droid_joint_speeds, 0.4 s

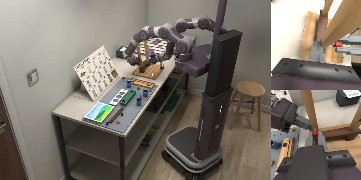R joints -47 61 29 79 20 -51 -3, 491 191 925, 76 44 -48, 49 -87 -1, 17. L joints 24 63 32 55 -120 -55 -129, 538 232 899, 24 -67 -70, -86 -48 16, 0. Torso joints 825. Base. Camera -1234 1553 2112, 67 -49 -56, -59 -81 0

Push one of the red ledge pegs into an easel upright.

[0.02, 0.06, -0.05, -0.09, 0.00, 0.07, -0.03, 1.00, 0.00, 0.00, 0.00, 0.00, 0.00, 0.00, 0.00, 1.00, 0.000, 0.000, 0.000, 0.000]
